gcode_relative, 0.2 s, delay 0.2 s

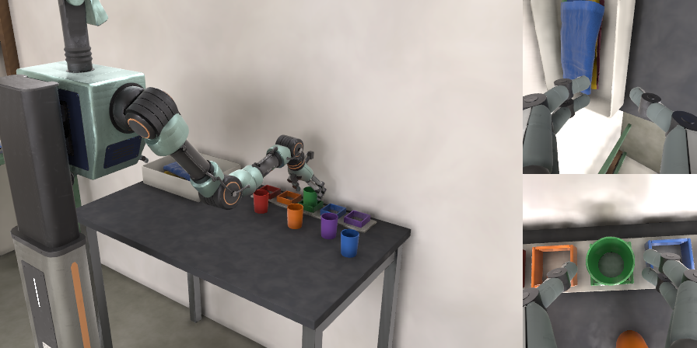R 698 -294 75, 53 0 -85, 0 -100 0, 76, tips 0 -47 146, 12 46 147, -12 46 146. L 468 250 167, 50 -5 -87, -87 0 -50, 46, tips 0 32 145, 12 -31 146, -12 -31 147. Base. Camera -750 -1200 844, 73 56 -38, 61 -79 -1

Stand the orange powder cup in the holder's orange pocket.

T1 G91 G1 X-6.1 Y0.4 Z9.3 A0.0 B0.0 C0.0 S76.4
T2 G91 G1 X0.0 Y0.0 Z0.0 A0.0 B0.0 C0.0 S45.6
